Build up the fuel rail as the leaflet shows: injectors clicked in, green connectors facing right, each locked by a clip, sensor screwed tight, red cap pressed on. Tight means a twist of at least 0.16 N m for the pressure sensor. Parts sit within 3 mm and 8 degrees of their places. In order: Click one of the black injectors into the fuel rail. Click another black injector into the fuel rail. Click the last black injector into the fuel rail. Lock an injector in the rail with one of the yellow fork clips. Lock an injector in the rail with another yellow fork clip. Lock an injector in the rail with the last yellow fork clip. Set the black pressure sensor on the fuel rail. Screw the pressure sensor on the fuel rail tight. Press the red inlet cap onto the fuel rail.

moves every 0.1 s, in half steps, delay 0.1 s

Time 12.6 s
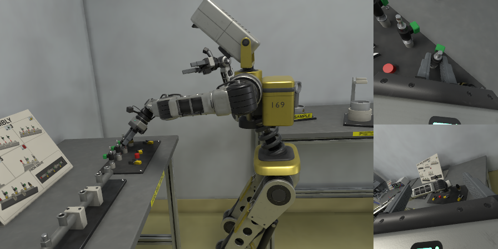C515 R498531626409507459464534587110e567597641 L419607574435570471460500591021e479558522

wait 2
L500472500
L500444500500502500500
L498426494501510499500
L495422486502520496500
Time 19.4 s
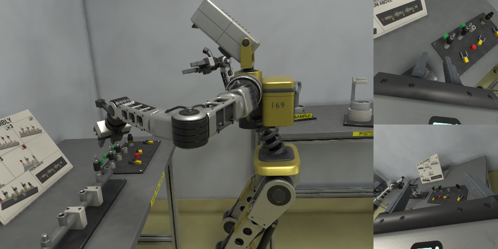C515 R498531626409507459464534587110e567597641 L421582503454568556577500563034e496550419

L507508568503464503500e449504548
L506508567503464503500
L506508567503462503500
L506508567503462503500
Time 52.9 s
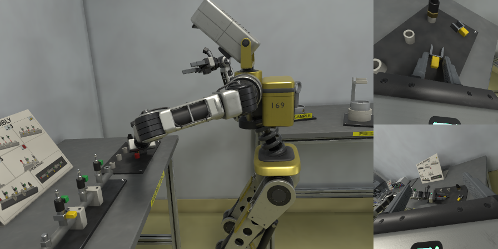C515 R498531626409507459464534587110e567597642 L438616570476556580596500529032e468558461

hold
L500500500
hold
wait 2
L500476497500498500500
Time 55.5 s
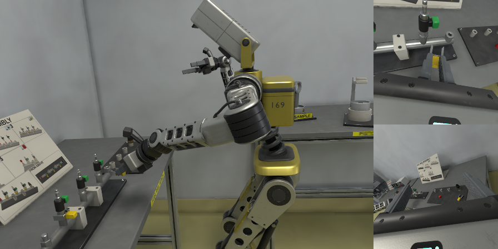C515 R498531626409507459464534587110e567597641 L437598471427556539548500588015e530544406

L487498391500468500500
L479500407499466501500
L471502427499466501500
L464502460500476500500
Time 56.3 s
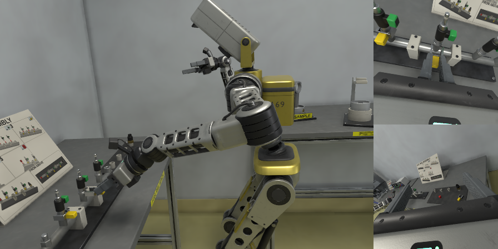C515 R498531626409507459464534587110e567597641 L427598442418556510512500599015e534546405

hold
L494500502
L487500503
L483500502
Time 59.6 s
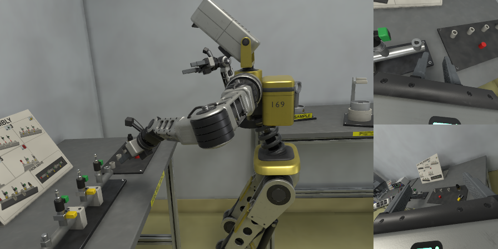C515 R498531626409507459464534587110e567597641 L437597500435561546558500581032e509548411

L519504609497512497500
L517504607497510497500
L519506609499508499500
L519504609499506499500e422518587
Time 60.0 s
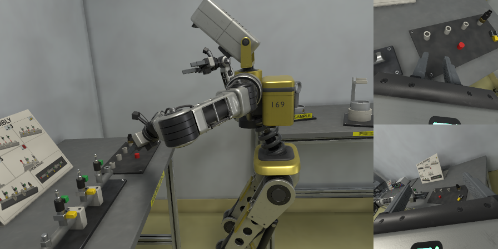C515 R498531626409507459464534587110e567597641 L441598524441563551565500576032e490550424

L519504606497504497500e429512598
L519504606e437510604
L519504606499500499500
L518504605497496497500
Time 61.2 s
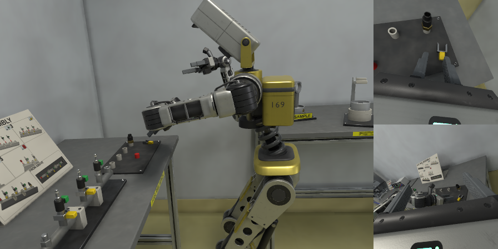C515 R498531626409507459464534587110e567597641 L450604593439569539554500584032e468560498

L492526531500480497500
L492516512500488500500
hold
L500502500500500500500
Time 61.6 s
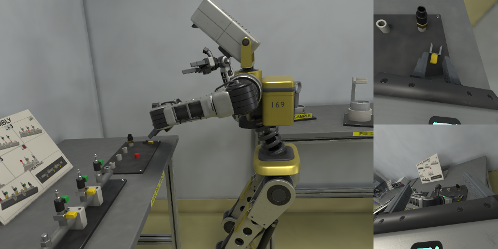C515 R498531626409507459464534587110e567597641 L449608599435569531543500590032e473563511

hold
L500500500
L499502499
L491518502500502500500
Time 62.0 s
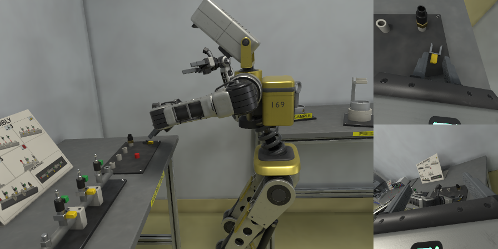C515 R498531626409507459464534587110e567597641 L449609599435569531543500590032e473564511

L487534506500504500500
L487536506
L488528505
L494516502
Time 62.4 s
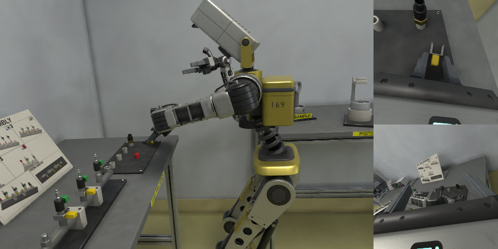C515 R498531626409507459464534587110e567597641 L447615600436569532545500589032e474566511

hold
L500500500
L500500500500500500468
hold
hold
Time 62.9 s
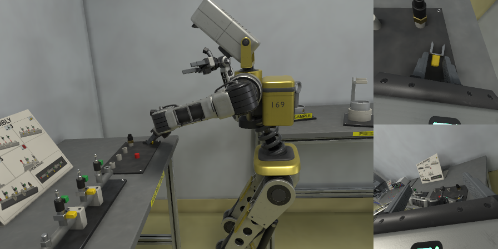C515 R498531626409507459464534587110e567597641 L446616600436569532545500589021e475567511

hold
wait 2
L499474499e493480498
L498450489
L496448456500498500500
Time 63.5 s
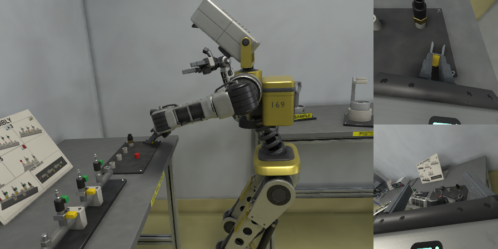C515 R498531626409507459464534587110e567597641 L446614600436569532545500589015e474565511

L493460423500496500500
L489472403500494500500
L487484394
L487492391499494499500
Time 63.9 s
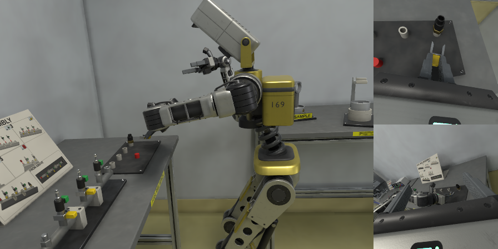C515 R498531626409507459464534587110e567597641 L445605585435569531543500590015e468561497

L488496390500494500500e489490400
L488498390500494500500e496488399
L488498390499494499500e505490397
L490500389499492499500e513492397
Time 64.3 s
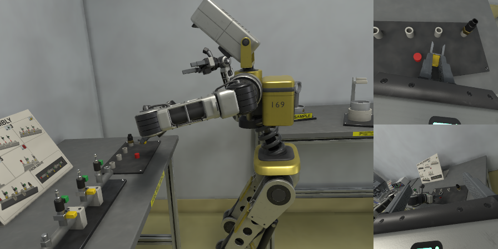C515 R498531626409507459464534587110e567597641 L443603561434569529539500592015e466559475

L490500389500492500500e522488398
L491500390500492500500
L491498390500492500500
L493498389499492501500
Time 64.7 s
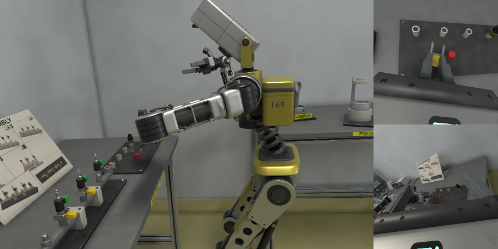C515 R498531626409507459464534587110e567597641 L441603537432569525534499594015e471557451

L494496391500492500500
L494496391499490499500e565476411
L494494391499490499500
L494492391500490500500
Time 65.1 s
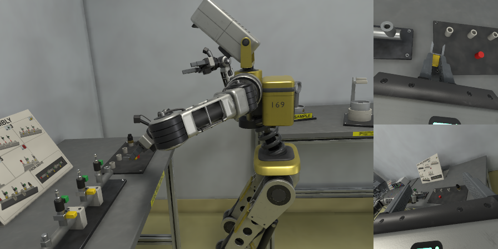C515 R498531626409507459464534587110e567597641 L440602512431569520528500596015e484553430

L494492391500490500500
L493490392500490500500
L490490394500488500500
L485488407500488500500
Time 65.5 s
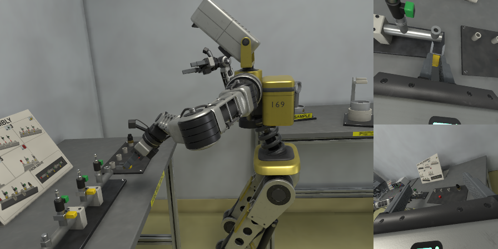C515 R498531626409507459464534587110e567597641 L439600488430570515521500598015e505549414

L475488426499488501500
L466492458499492501500
L464498486500494500500
L476500500
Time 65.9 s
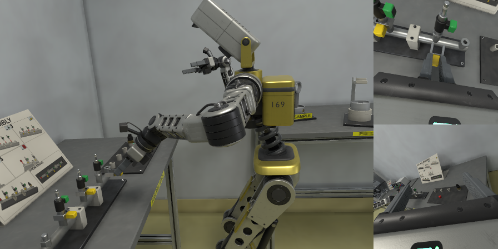C515 R498531626409507459464534587110e567597641 L434598472428569509513500599015e515546409

hold
hold
hold
L494500500
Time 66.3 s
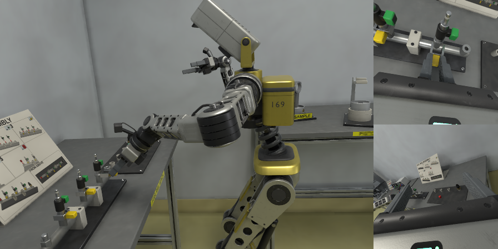C515 R498531626409507459464534587110e567597641 L431598472428569508511500599015e513547410

L490500501
L486500502
L483500502
L481500503
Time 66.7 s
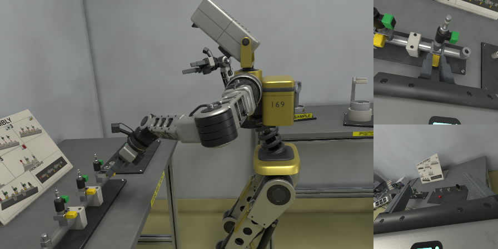C515 R498531626409507459464534587110e567597641 L428598472428569508511500599015e511547411

L480500504
L481500503
L483500502
L483498502
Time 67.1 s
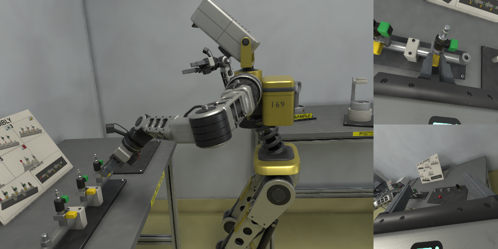C515 R498531626409507459464534587110e567597641 L425598472429570508511500599015e508548412

L479498503
hold
L480500502
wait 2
L490500501
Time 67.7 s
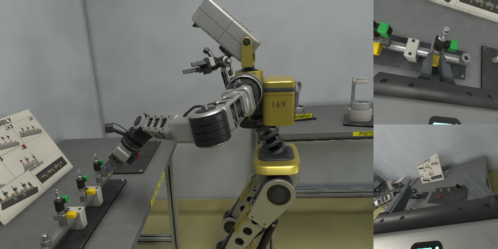C515 R499531626409507459464534587110e567597641 L425598472430570508511500599015e507548412

L500500500500500503517
hold
hold
L501500499
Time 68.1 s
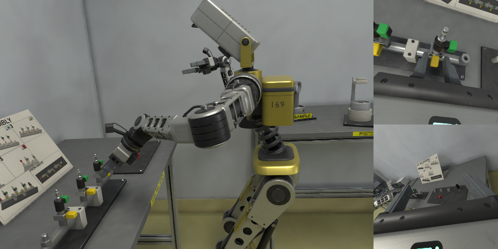C515 R498531626409507459464534587110e567597641 L424598473429570508511500599032e508548412

L506498500
L523486501500504500500
L538472507500508500500
L539466538500516500500
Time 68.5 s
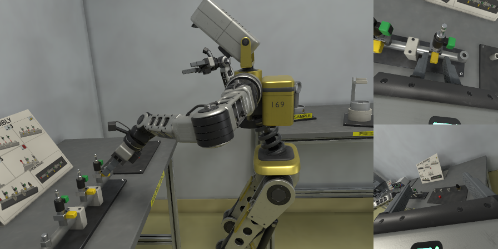C515 R498531626409507459464534587110e567597641 L428596473429570510513500599032e510547411

L528466577501524501500
L515474602501528501500
L507482608500528503510e430500535
L502488611500526503500
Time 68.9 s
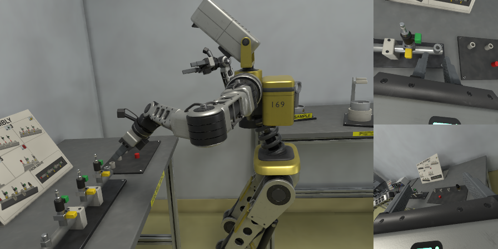C515 R498531626409507459464534587110e567597641 L433589490431569523531500595032e506547413

L497490612501526501500
L497498612501526501500
L494500612503526503500
L494502612503526503500e438504566
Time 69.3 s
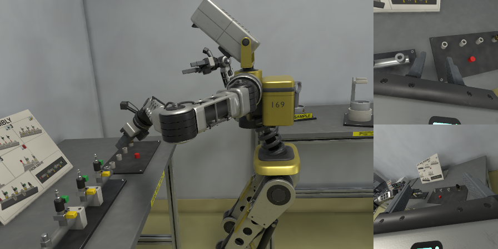C515 R498531626409507459464534587110e567597641 L432588515436568536549500587042e489548424

L494504612503524503500e442500570
L494506612503524503500e447504576
L493508610504524504500e454510578
L492510609504524504500e461514577
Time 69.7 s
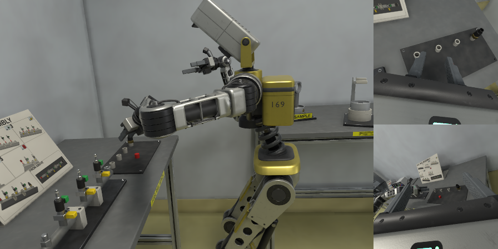C515 R498531626409507459464534587110e567597641 L430589540442565549565500576042e476549440

L492512609504524504500e467512577
L493516607505524503500e472512580
L493520607505522503500e478518581
L491522607505522503500e484516581
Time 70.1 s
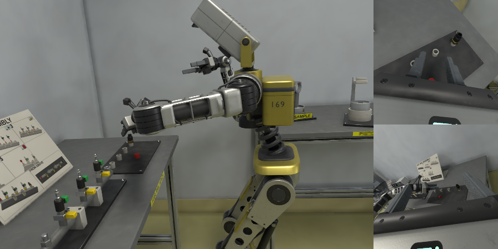C515 R498531626409507459464534587110e567597641 L428592564451562561577500563042e468551458

L489524603505522503500e489516582
L490526589507522505500e494514575
L491528572507522505500
L491526553507520505500
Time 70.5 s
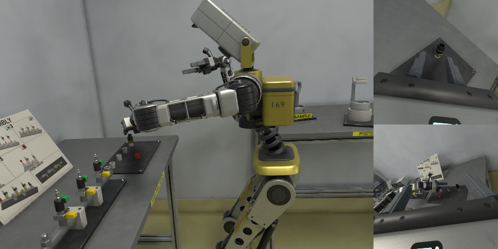C515 R498532626409507459464534587110e567597641 L426598586460558571587500549042e465554476

L492524536507518505500
L495514518504512502500
L496504504503504500500
hold
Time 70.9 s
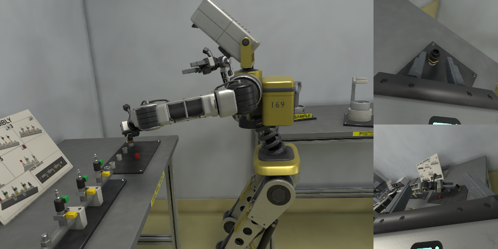C515 R498531626409507459464534587110e567597641 L425602593467555577592500539042e465556483

hold
L493516514
L487532528
L488536529
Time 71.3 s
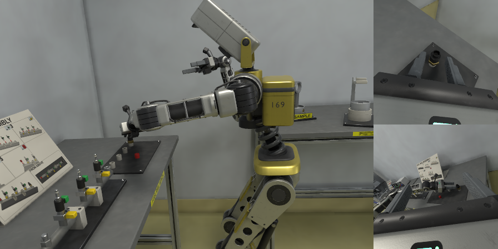C515 R498531626409507459464534587110e567597641 L424604595467554577592500539042e465557485

L490528522
L494514511
L498504504
hold
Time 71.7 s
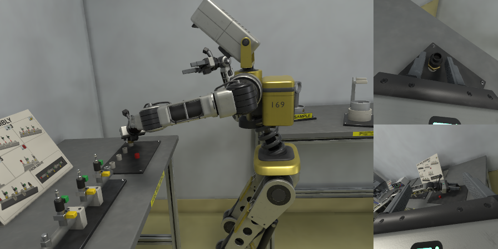C515 R498531626409507459464534587110e567597641 L422609599467554577592500539042e467560492

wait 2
L500500500500500500460
L500500500500500500460
L500500500500500500469
hold
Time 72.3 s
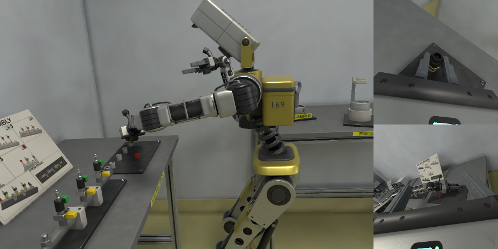C515 R498531626409507459464534587110e567597641 L422609599467554577592500539025e467560492

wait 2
L500474500
L500446494500498500500e491466490
L499436469504490502500
L498444438507484502500
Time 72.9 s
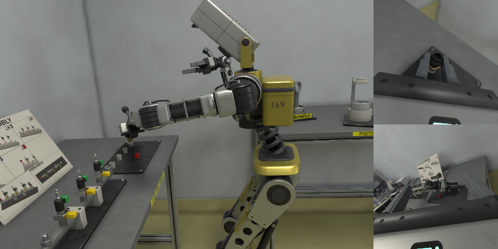C515 R498531626409507459464534587110e567597641 L422603599467554577592500540025e466556491

L495458413508480503500
L495472398508476506500
L497480391508474506500
L497484388505474503500e523522402
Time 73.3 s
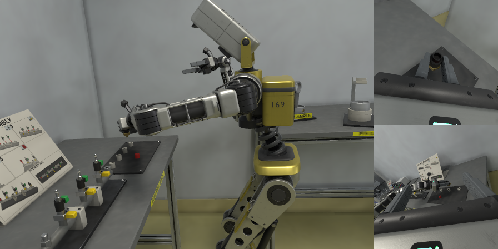C515 R498531626409507459464534587110e567597641 L422593581453549574585500553025e466558471

L497484388504474502500e527510410
L496484389504474502500e532506413
L497486388501472501500e535502421
L497486388500472500500e539496423
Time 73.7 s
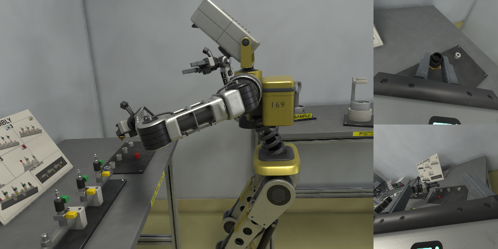C515 R498531626409507459464534587110e567597641 L421589556438545565572500569025e472561450

L496486386500472500500e541488426
L496486386499470499500
L496488386497470497500
L496490384496470496500
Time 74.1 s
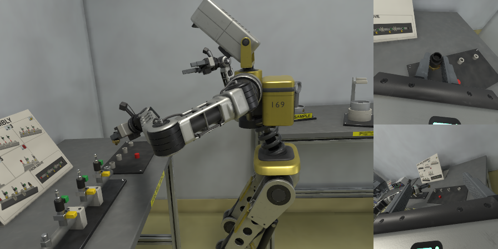C515 R498532626409507459464534587110e567597641 L421586534427544552558500582025e482559434

L496492384498468494500
L496496386498468494500
L495508398496468493500
L495518416496468490500e522486480
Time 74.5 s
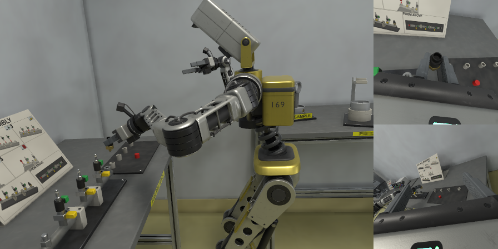C515 R498531626409507459464534587110e567597641 L420584506418548530534500594025e493555422

L496528445496470490500e501496499
L498532470499476493500e491506508
L499524490499488496500
hold
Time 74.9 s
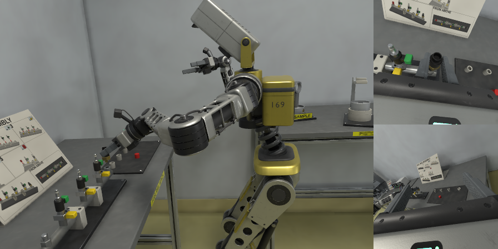C515 R498531626409507459464534587110e567597641 L420589492416554511513500599025e495554420

L500500500
hold
hold
L500506500
L501514501
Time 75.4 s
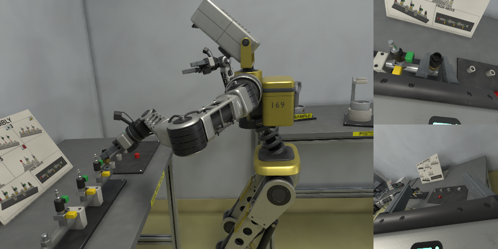C515 R498531626409507459464534587110e567597641 L420590492417554510512500599025e494555421

L501516501
L500514500
L500512500
L500510500
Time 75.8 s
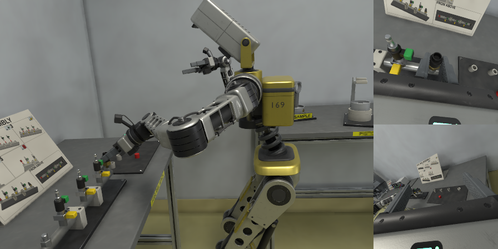C515 R498531626409507459464534587110e567597641 L420593492417554510512500599025e494556421

L500506500
hold
hold
L500502500500500500517
hold
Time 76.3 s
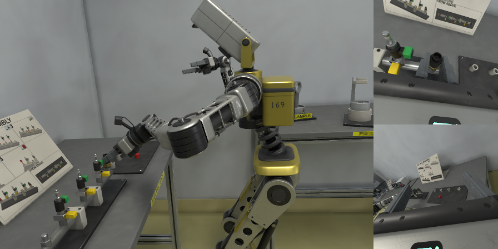C515 R498531626409507459464534587110e567597641 L420594492417554510512500599025e494556421

hold
hold
L499502499502496493500
L499504499503490479500
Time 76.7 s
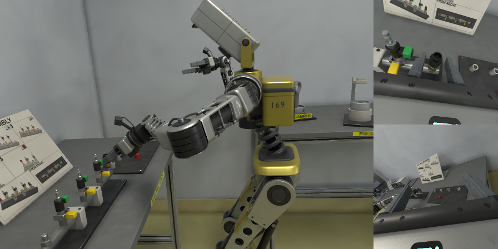C515 R498531626409507459464534587110e567597641 L420594492417554510512500599042e494556421

L499504499503486470500
L501504499503484468500
L501502499505484466500
L501502499505484466500
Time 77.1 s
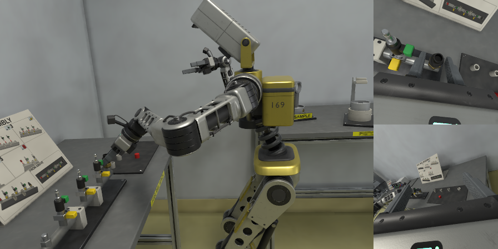C515 R498531626409507459464534587110e567597641 L420596492428570504502496600042e490555424

L501504499503484468500
L500504500503486468500
L500502500505484469500
L503500500505484469500
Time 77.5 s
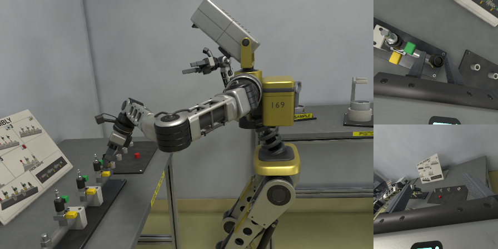C515 R498531626409507459464534587110e567597641 L420596492448585500489493599042e485555429

L504502499503484468500
L503502500503484468500
L501500501503486468500
L503500500503486468500
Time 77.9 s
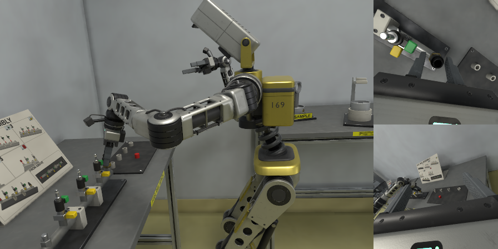C515 R498531626409507459464534587110e567597641 L421596492470595498475494597042e480554435

L503500500505484469500
L503498503505484469500
L501498501504468475500
L501500501504440489500e492494512
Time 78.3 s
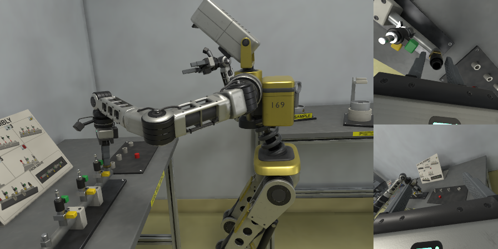C515 R498531626409507459464534587110e567597641 L421596492495600500463498593042e475553442

L501500499500420497500
L500500497499412501500
L500500500499412501500
L500500500500414500500
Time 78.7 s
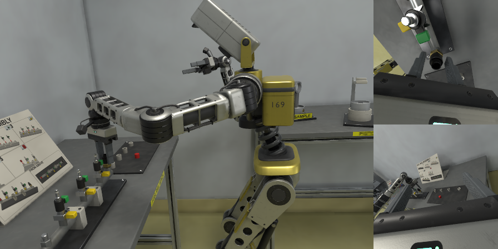C515 R498531626409507459464534587110e567597641 L421596492500600500420500559042e474553444

L500500500500414500500
L500502500500412500500
L500500500500432500500
L500500500500468500500
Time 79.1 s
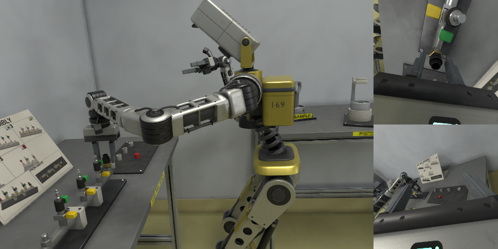C515 R498531626409507459464534587110e567597641 L421596492500600500400500497042e474554444

hold
hold
hold
L500500500500500500460
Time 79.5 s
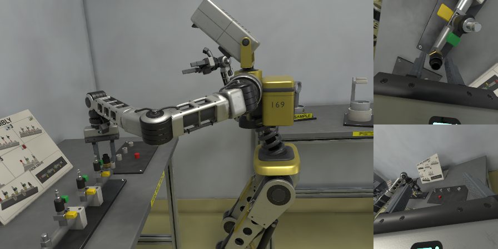C515 R498531626409507459464534587110e567597641 L422596492500600500402500483042e474554444

L500500500500500500460
L500500500500500500475
hold
L500500500500526500500
